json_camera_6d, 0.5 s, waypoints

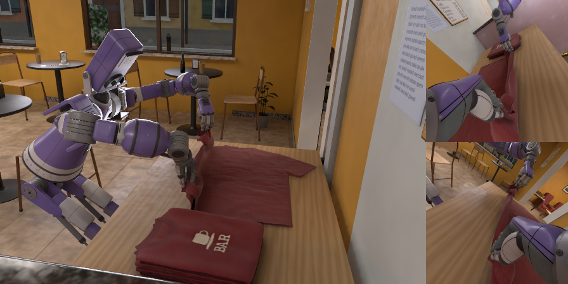R -107 153 1273, -3 93 36, 22 -34 91, 0, tips 14 38 125, 20 52 126, 5 53 126, -13 48 122. L -43 -64 1625, -2 93 36, -33 -35 88, 0, tips 15 -38 125, 22 -52 126, 4 -49 125, -12 -47 122. Base. Camera 698, 3 -93 -36
{"right": {"position": [-0.107, 0.153, 1.273], "rotation": [-0.975, -0.104, 0.197, 0.221, -0.344, 0.913], "gripper": 0.000, "thumb": [0.014, 0.038, 0.125], "index": [0.020, 0.052, 0.126], "middle": [0.005, 0.053, 0.126], "ring": [-0.013, 0.048, 0.122]}, "left": {"position": [-0.043, -0.064, 1.625], "rotation": [-0.942, 0.102, -0.320, -0.335, -0.345, 0.877], "gripper": 0.000, "thumb": [0.015, -0.038, 0.125], "index": [0.022, -0.052, 0.126], "middle": [0.004, -0.049, 0.125], "ring": [-0.012, -0.047, 0.122]}, "base": [0.000, 0.000, 0.000]}

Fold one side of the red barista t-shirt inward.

{"right": {"position": [-0.102, 0.153, 1.272], "rotation": [-0.975, -0.104, 0.197, 0.221, -0.344, 0.913], "gripper": 0.000, "thumb": [0.019, 0.073, 0.107], "index": [0.019, 0.030, 0.116], "middle": [0.005, 0.042, 0.120], "ring": [-0.012, 0.048, 0.122]}, "left": {"position": [-0.033, -0.064, 1.623], "rotation": [-0.942, 0.102, -0.320, -0.335, -0.346, 0.877], "gripper": 0.001, "thumb": [0.020, -0.074, 0.106], "index": [0.019, -0.028, 0.115], "middle": [0.005, -0.041, 0.119], "ring": [-0.012, -0.047, 0.122]}, "base": [0.000, 0.000, 0.000]}
